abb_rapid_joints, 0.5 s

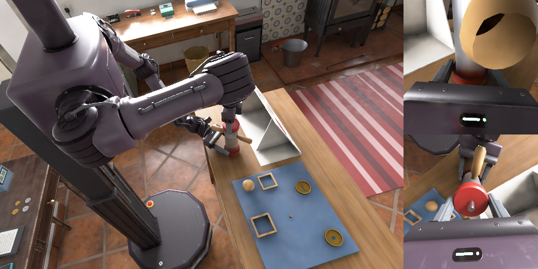R joints 95 0 -122 82 -59 10 -155, 460 29 970, 0 0 -100, 53 85 0, 69. L joints 27 30 -98 61 37 22 -125, 457 33 811, 60 -76 -24, -79 -62 0, 70. Torso joints 878. Base. Camera 237 -579 1703, 10 63 -77, 94 -30 -13
T_ROB_R: MoveAbsJ [95.4,-0.2,-122.1,81.5,-58.8,9.9,-155.0], vmax, fine, tool0;
T_ROB_R: g_MoveTo 68.9;
T_ROB_L: MoveAbsJ [26.8,29.6,-98.5,60.8,37.0,21.5,-125.4], vmax, fine, tool0;
T_ROB_L: g_MoveTo 69.8;
Set_torso [878.1];
Set_base [0.0,0.0,0.0];

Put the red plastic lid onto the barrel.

T_ROB_R: MoveAbsJ [94.7,-0.5,-122.6,80.8,-58.4,9.6,-155.3], vmax, fine, tool0;
T_ROB_R: g_MoveTo 59.5;
T_ROB_L: MoveAbsJ [26.9,29.6,-98.6,60.8,36.7,21.3,-125.4], vmax, fine, tool0;
T_ROB_L: g_MoveTo 59.8;
Set_base [0.1,0.1,0.0];
